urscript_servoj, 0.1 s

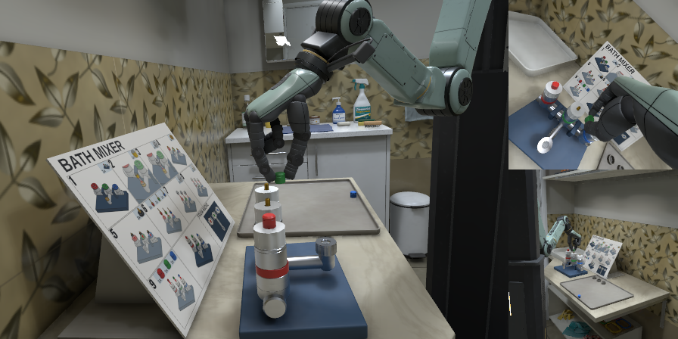R joints 15 18 102 -16 -86 23, 640 -195 197, -1 0 -100, 74 -67 0, 4, tips 20 40 148, 22 72 150, 8 54 76, -13 52 67. Torso joints 753. Base. Camera 1104 140 337, -75 -62 -23, -63 78 -7
servoj([0.2678, 0.3059, 1.7830, -0.2807, -1.5038, 0.4021])
rq_move(247)
set_thumb([0.020, 0.040, 0.148])
set_index([0.022, 0.072, 0.150])
set_middle([0.008, 0.054, 0.076])
set_ring([-0.013, 0.052, 0.067])
set_torso([0.753])
set_base([0.000, 0.000, 0.0000])

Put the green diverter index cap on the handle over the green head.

servoj([0.2485, 0.3669, 1.6889, -0.2888, -1.4707, 0.4331])
rq_move(255)
set_thumb([0.021, 0.050, 0.145])
set_index([0.023, 0.063, 0.147])
set_middle([0.008, 0.053, 0.077])
